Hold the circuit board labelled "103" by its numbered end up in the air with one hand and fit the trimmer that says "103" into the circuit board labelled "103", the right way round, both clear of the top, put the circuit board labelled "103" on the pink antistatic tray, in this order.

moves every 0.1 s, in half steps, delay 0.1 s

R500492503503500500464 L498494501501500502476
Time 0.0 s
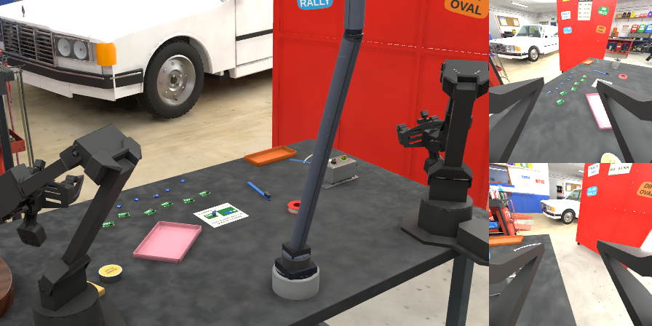C522 R624650703483508598598495518066 L401637582533508594594508467066

R491488508503496497500 L501496504502504509500
R479480515505488493500 L508502506499510521500
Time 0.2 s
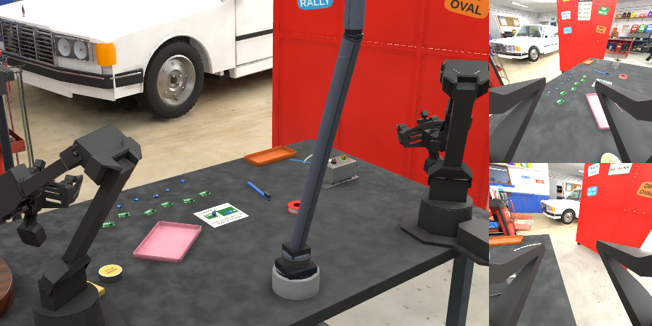C522 R624650703483508598598495518060 L402637582533508594594508467057

R446472529506472485500 L520514512497526547500
R411462543507454474500 L532530517494542575500
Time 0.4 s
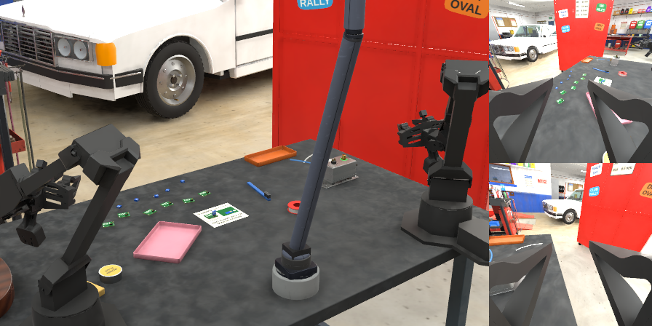C522 R622650703479508598598493521042 L403638582535510593592513464042

R378462547508438465500 L541544518497558596500
R360468541508430457500 L541552515498568608500
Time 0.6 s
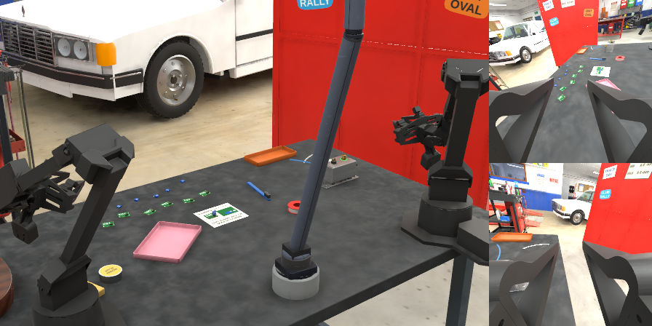C522 R612647707464509593591484538030 L407642584545523586578537449042

R352478531510428453500 L533556512504574608500
R350488523509426448500 L525556508507578606500
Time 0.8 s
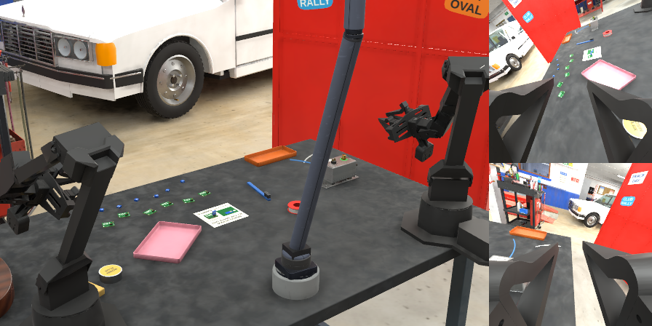C522 R604646709451512586583475550030 L409645584551535579559553439042

R349496515512426446500 L515556506513580604500
R353506510514426442500 L508554506516584601500
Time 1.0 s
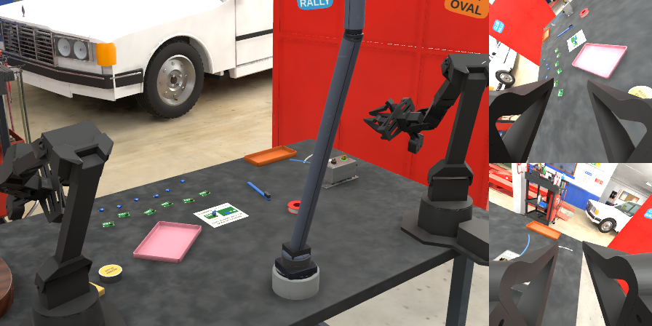C522 R591645711436519575567464565030 L412651584555549568526567431042

R358516503519426438500 L499550508519588598500
R364524501522428435500 L493546514519590596500
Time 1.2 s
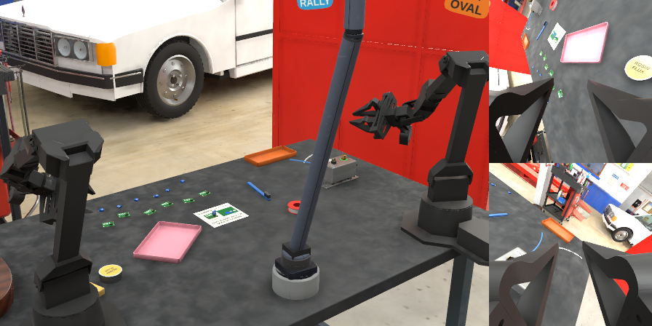C522 R577647711424530558539450577030 L413657584554564554480572434042

R368530500529428435500 L488542517521594592500
R371534500533428434500 L484538521523596587500
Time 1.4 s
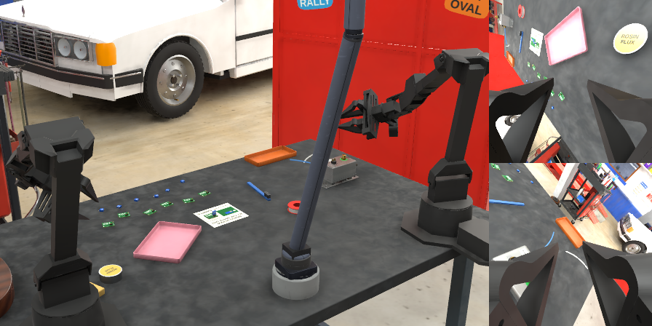C522 R569650711421539547520443580030 L413660585551573547454568443042

R373538504540430433500 L480532527523600585500
R375542505545432435500 L478528533523602582500
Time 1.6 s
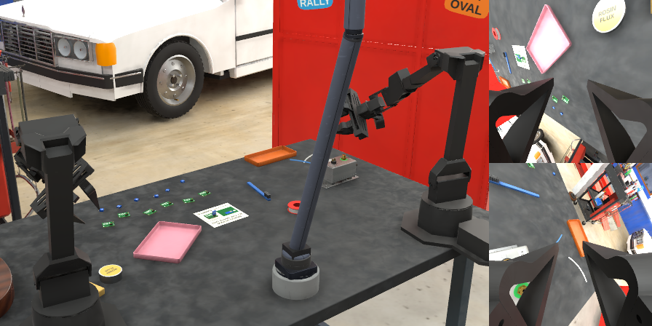C522 R558653710421550535493436576030 L412664586544581538426557464042

R376542509551432437500 L478524539522604577500
R375540512555434441500 L480520545523606575500
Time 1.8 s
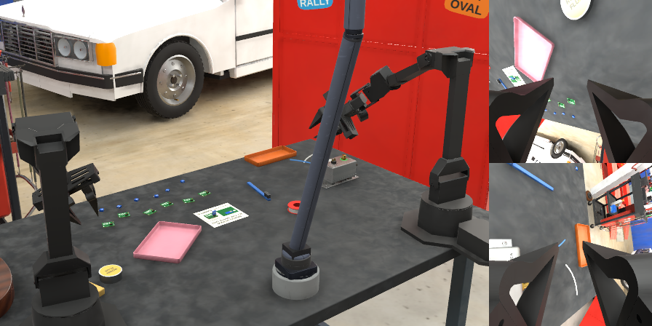C522 R546659710426563524461431561030 L410667588533589530406535499042

R374534514561436445500 L482516551521608573500
R371530513563438451500 L485512557520610572500
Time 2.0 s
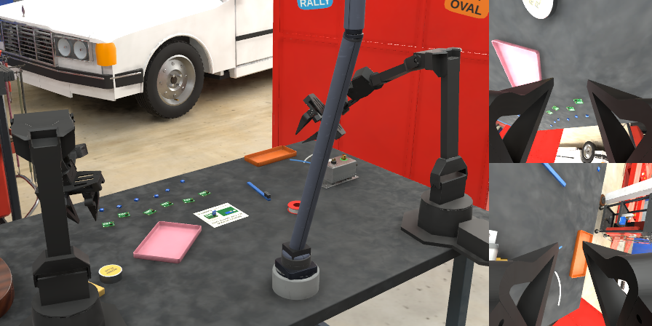C522 R537663711433571521440432542030 L409670591523594527406515530042

R367524509567440455500 L490508563519610570500
R363520507566440461500 L492506566518612568500
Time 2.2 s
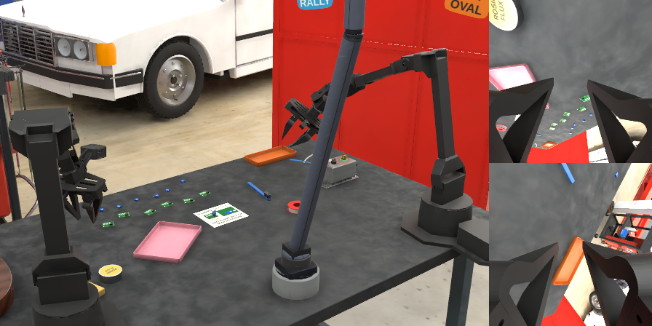C522 R529666711438575522429434525030 L408671594516595525415500552042

R358516501569442467500 L499502571516612567500
R354512493567444471500 L506500576515614565500
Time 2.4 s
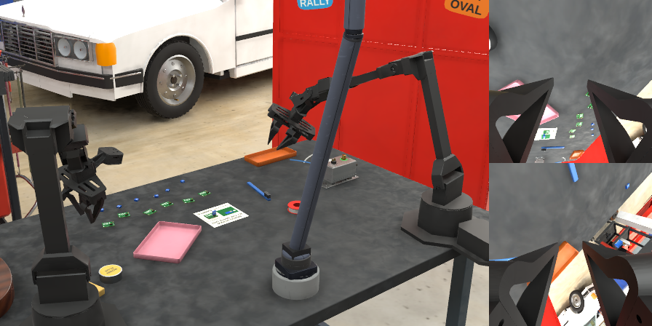C522 R516670711444579526418443496030 L408673600504596526444480581042

R352508485566446476500 L512500578514612564500
R351504473566446479500 L521500579514614564500
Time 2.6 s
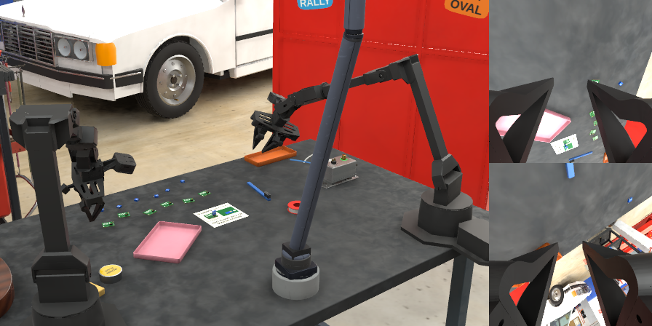C522 R508672710446579530416450480030 L409673604497596528468473591042

R352502462565446485500 L529500580511614564500
R352500453564448489500 L538500580509614565500
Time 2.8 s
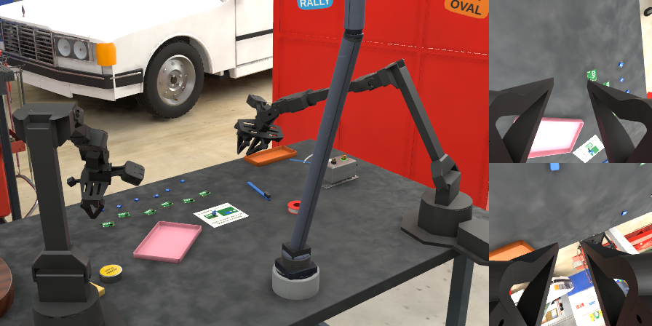C522 R494675706446576536418464455030 L411675610489594534513468594042

R355500444560448492500 L545504580508614563500
R357500437557450494500 L551508577505612563500
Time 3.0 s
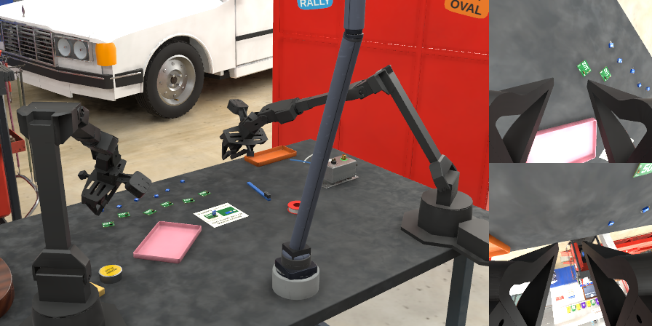C522 R483677702444572540425476439030 L414676616484591539548473583042

R366500435554454497500 L553512573504606559500
R379500439547460500500 L549516566502594553500
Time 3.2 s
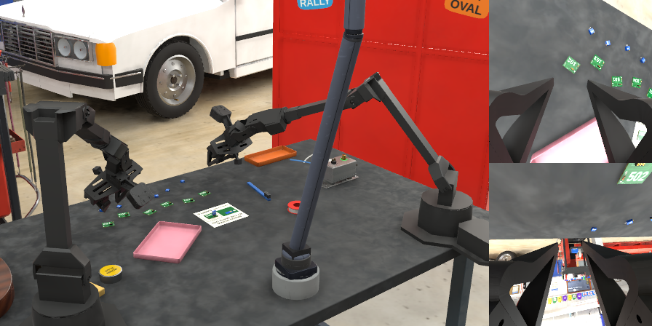C522 R472679696440568542433487426030 L418678621482588544575483564042

R405498451535468502500 L539516556502572540500
R433496472524480504500 L525516546503548526500
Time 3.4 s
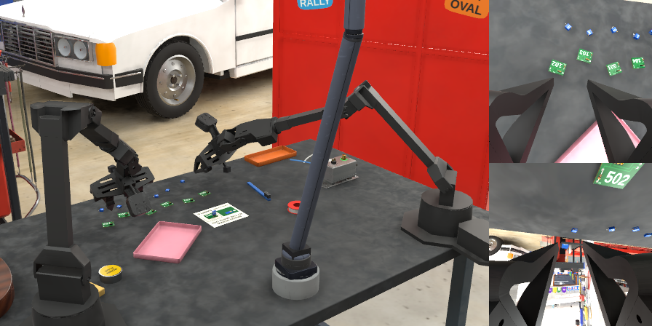C522 R466681692437565543440495420030 L421680624481586547587492548042

R457490492517488504500 L515508534504526515500
hold
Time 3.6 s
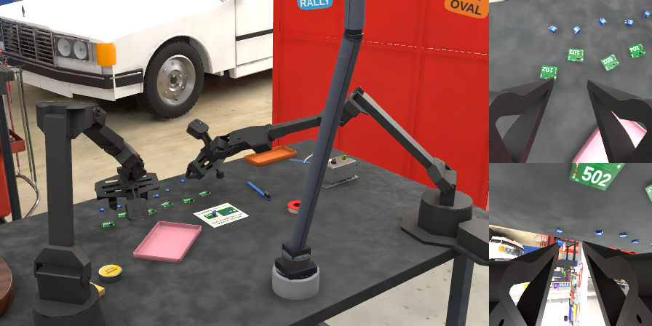C522 R461683689435563543444500417030 L422682626481585549593499537042

hold
hold
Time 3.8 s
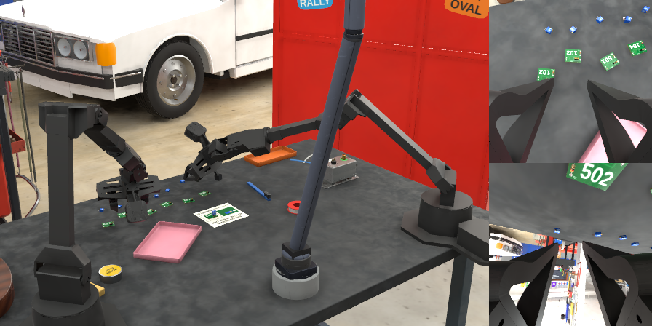C522 R460684690435562544445502416030 L423683627481585549594501535042

hold
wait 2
R490474510501502507492 L502490519506502498497
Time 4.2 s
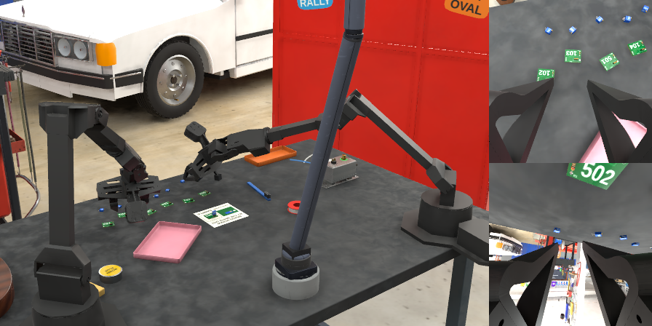C522 R460684690435562544445502416030 L423683627481585549594501534042

R491478520498504507500 L498494525505500496497
R488486533494510508500 L492502540
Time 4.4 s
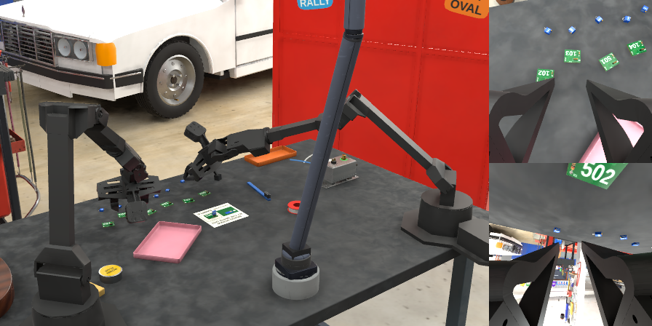C522 R460684690435562544445501416022 L423684628482585550594500534039

R486492546490516510500 L485510551505498496500
R482498551487520513500 L484520560505498493500
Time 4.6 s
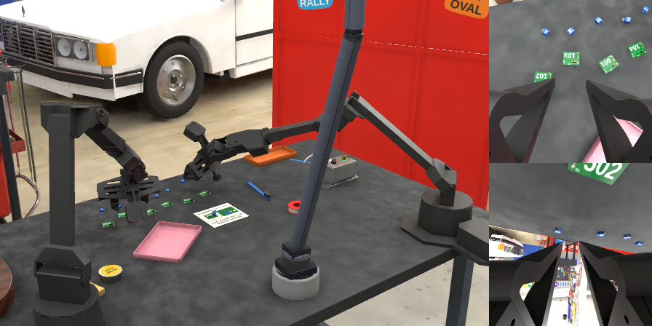C522 R459685692436563544442498418022 L422685631482585550594500534039

R478500549486522514500 L486524558
R475502542489516512500 L488524554505500493500
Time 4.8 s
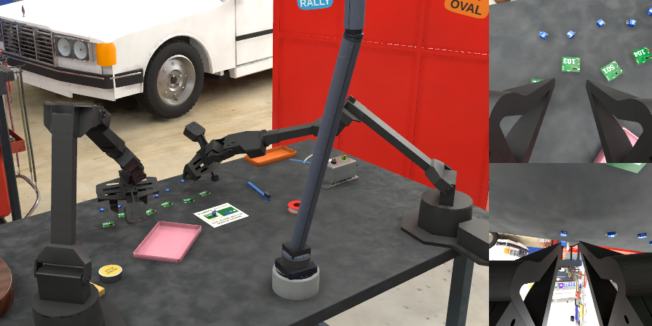C522 R459687695437563545439495421022 L421687634483585550594499534039

R474500532 L490522545
R477496522498504507500 L492516535
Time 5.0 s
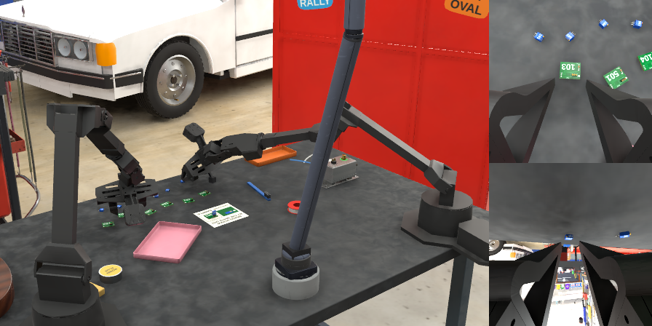C522 R457690699438564545435490425022 L420691638484585549594497534039

R481488515 L496508527
R485480510
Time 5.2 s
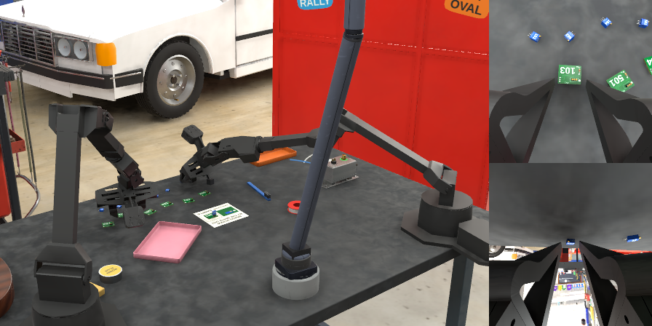C522 R456692700438564545435489425022 L419694639485586549594497534039

hold
hold
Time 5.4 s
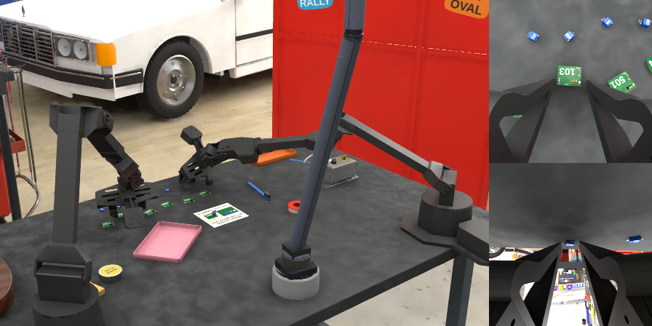C522 R455692700437564545435489425022 L419693639485585550594497535039

hold
hold
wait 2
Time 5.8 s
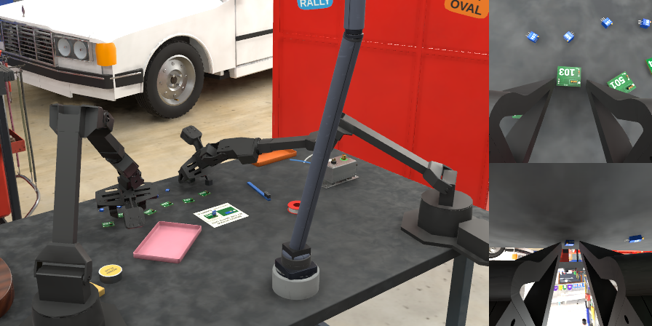C522 R455692700437563545435489425022 L419693639485585550594497535039

R494474508501500504478 L499490514504500499461
hold
hold
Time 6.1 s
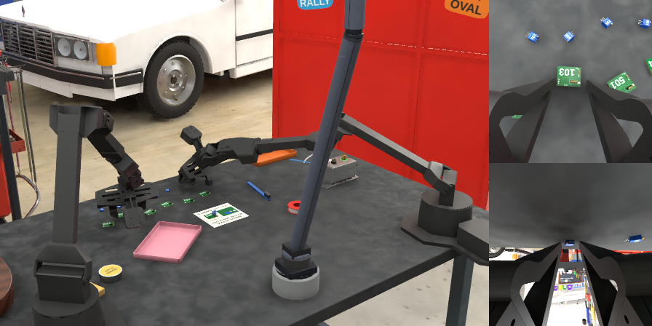C522 R455692700437564545435489425017 L419694639484585549594497535032

hold
hold
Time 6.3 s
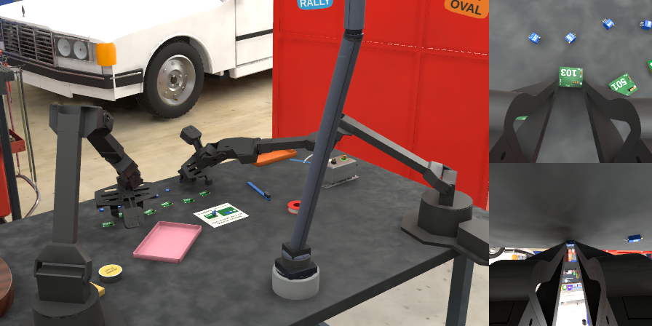C522 R455692700437564545435489425009 L419693640484585550594497535029

hold
R496456508502502506500 L503474510506498498500
R498422507504502507500 L503442513508492494500
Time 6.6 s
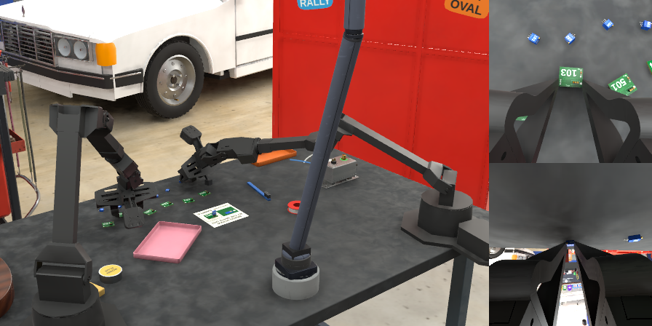C522 R455692700437564545435489425009 L419693640485585550594497535029

R518392506499512506500 L502418512509470480500
R549370503493530501500 L500402510508438460500
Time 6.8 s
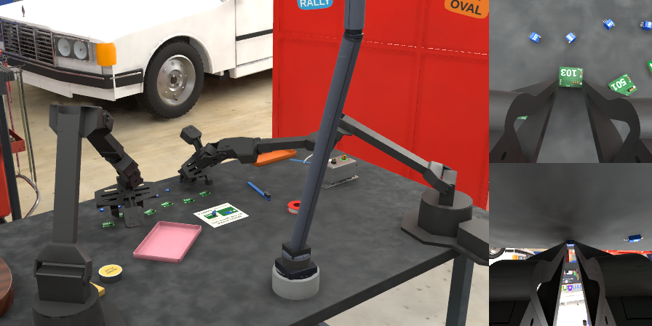C522 R455692700438565545434489425009 L419693639485586549593496537029

R581358495487546497500 L504412507503410441500
R604372482486558493500 L508440504497394430500
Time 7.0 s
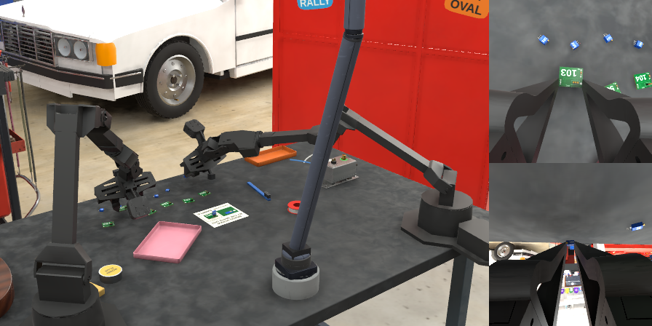C522 R460686700444567548427487433009 L419687639485587546584486553029

R616396464491564492500 L517454502490390425500
R619414449496568493500 L529454504487390425500
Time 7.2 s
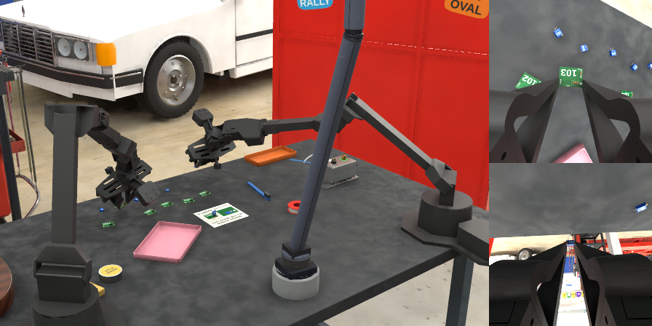C522 R469680699455572553416486447009 L419685638490591540559474576029

R610426432506568495500 L541452505483392423500
R593438415517564499500 L550450508479394421500
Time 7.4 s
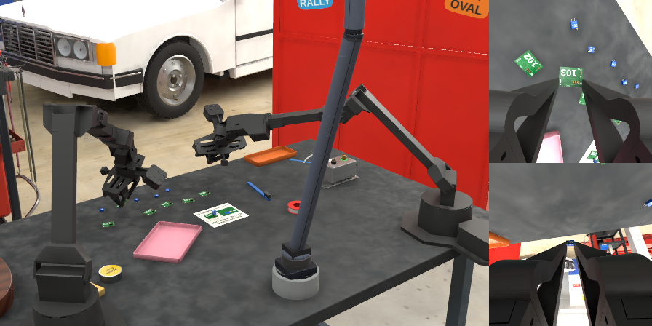C522 R479677695469575559407488466009 L422682638497594534526468591029

R565464400524554501500 L557444510475396419500
R532504388527536501500 L560434513471400418500
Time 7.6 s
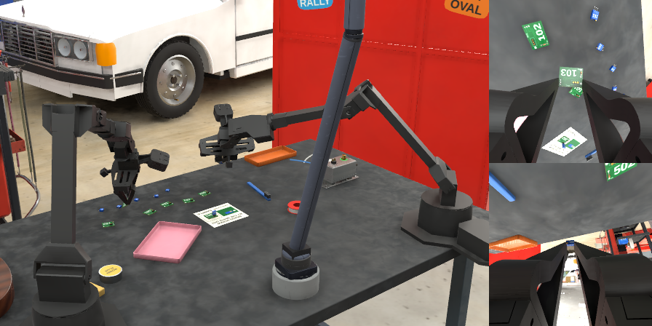C522 R488676686486572568401491488009 L427679638512596527482476595029

R501528395524518501500 L565424516465404417500
R481544414517504502500 L569414518461408415500
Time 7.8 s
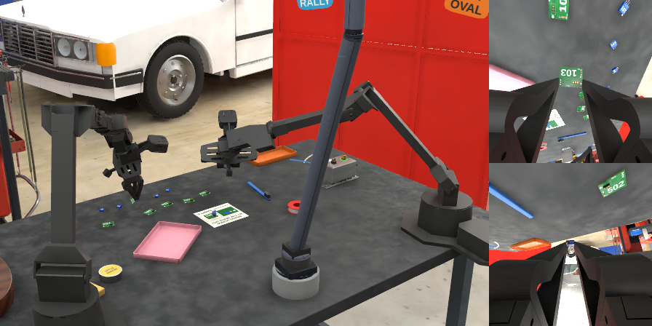C522 R489677679490568572401491495009 L431676638523594523459488590029

R480552444 L572400521456414415500
R484542474507498502500 L572388521451422416500
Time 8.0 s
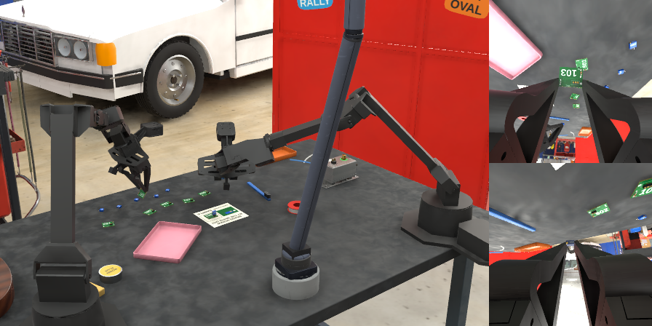C522 R487684670491566575400492494009 L437669639542588520432517571029

R489528493504500502500 L565380522451432419500
R491518502 L555382519454444426500
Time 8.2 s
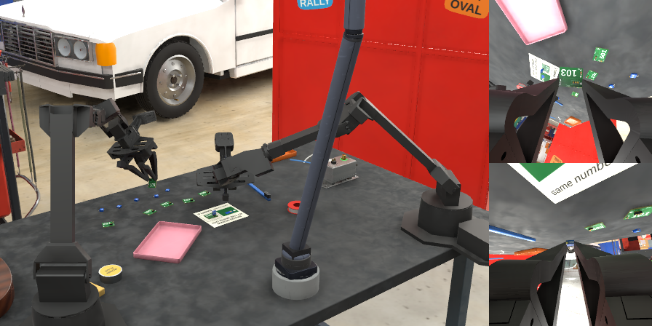C522 R487687669491565575400493495009 L442663640554582518426537556029

R491512502503500503500 L541396515463460440500
R490506503 L529416513476474455500
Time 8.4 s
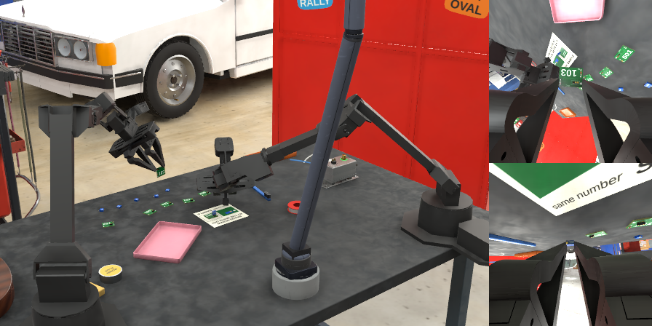C522 R487691669492565576400494495009 L447653641569570516429562533029

R490502503 L518440509486486470500
R488498502
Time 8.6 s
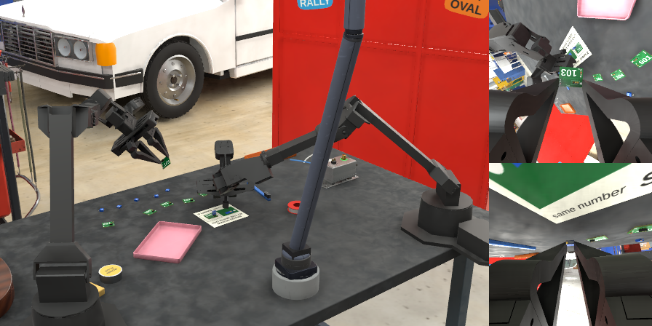C522 R487692669492565576400494495009 L448650641574566516433569526029

R488494502
hold
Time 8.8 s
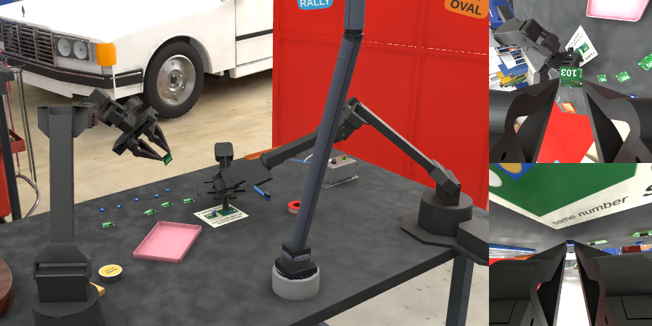C522 R487694669492565576400494495009 L449648641576563515435573523029

hold
hold
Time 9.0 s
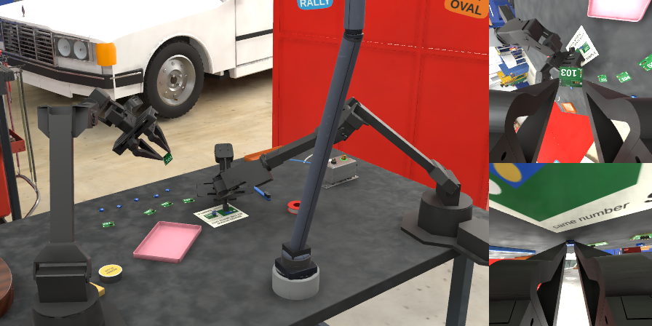C522 R487694669492565576400494495009 L449648641576563515435573523029

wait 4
R487478503499500506500
R485476504494500505500
R485482504490498503500
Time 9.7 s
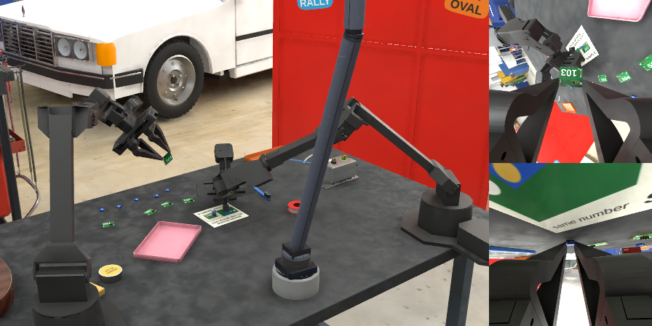C522 R487694669492565576400494495009 L449648641576563515435573523029

R488490505487498500500
R489492506
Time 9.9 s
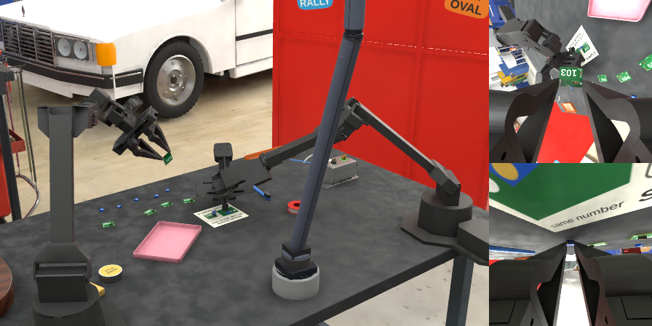C522 R487694669492567573400495494009 L449648641576563515435573523029

R489490506494500502500
hold
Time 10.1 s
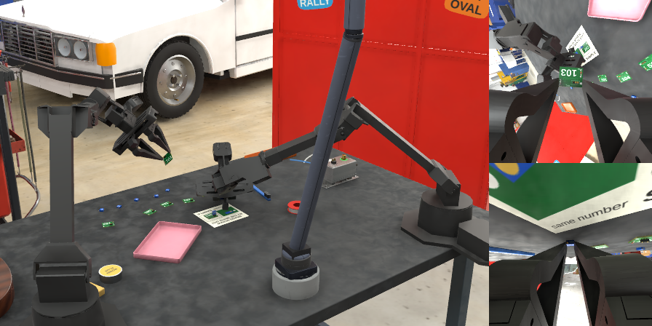C522 R487694669493569572400496494009 L449648641576563515435573523029

R491490505
hold
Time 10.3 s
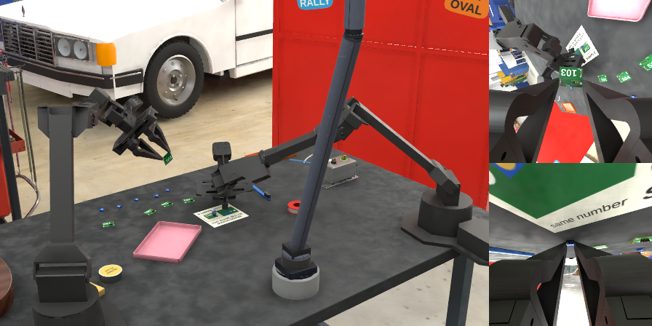C522 R486694669493570571400496494009 L449648641576563515435573523029

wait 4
R491478505501500507500
R489468506501500507510
R489466506501500507508
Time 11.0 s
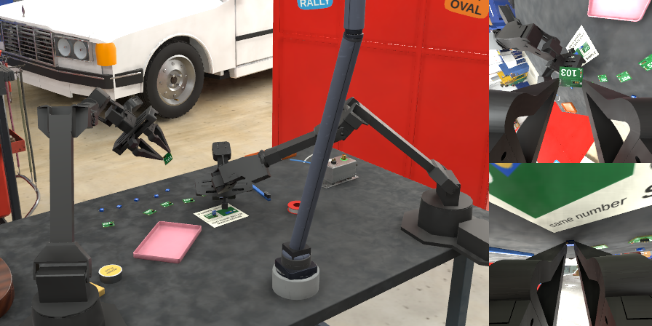C522 R486694669493570571400496494009 L449648642576563515435573523029

hold
hold
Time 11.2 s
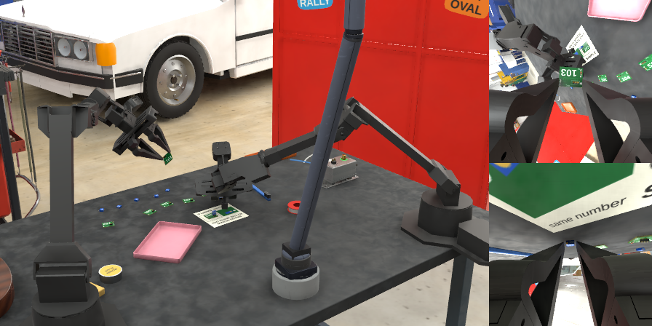C522 R486694669493570571400496494017 L449648642576563515435573523029

R490462503 L502484506
R491444495502496506500 L509492508
R493422482502488499500 L520506512505498496500
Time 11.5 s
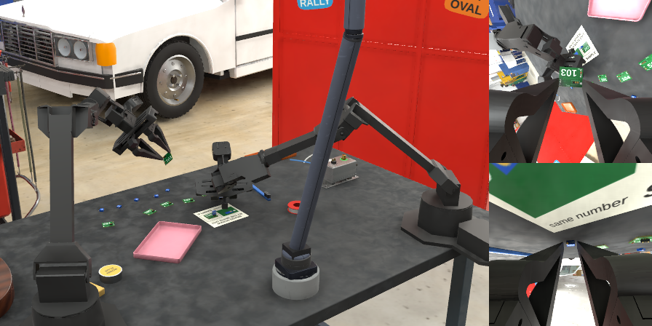C522 R486695669493570571400496494017 L449648642576563515435573523029

R498394457502460480500 L540524524506498495500
R502376433502432462497 L558538530508496494500
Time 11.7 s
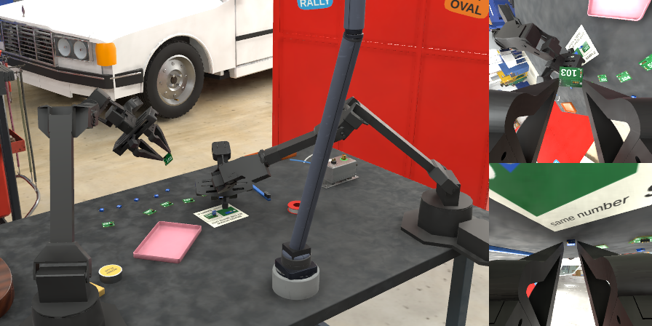C522 R487692669493570571400499491017 L450649643576562516436573523029

R505376418504408445500 L568540529506496492500
R508386416507398440500 L568528522506494492500
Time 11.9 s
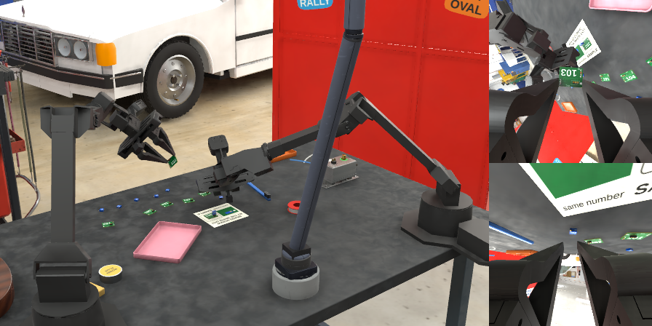C522 R488685664489572569406514470014 L454653645577561518436573523029

R510400421510394437500 L553514511
R511408431513394440500 L537504503505498496500
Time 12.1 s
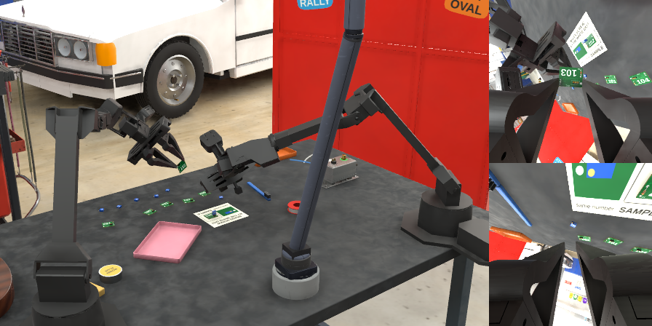C522 R488679657484574566424533444014 L460656647578560519437574523029

R507412437517392442500 L521498501
R504414442519390445500
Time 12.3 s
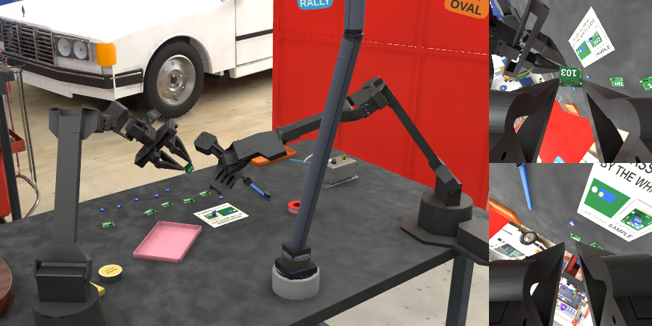C522 R490675651479575562453548426014 L462657647578559520438575524029

R500416443524388447500
R498418444526388450500
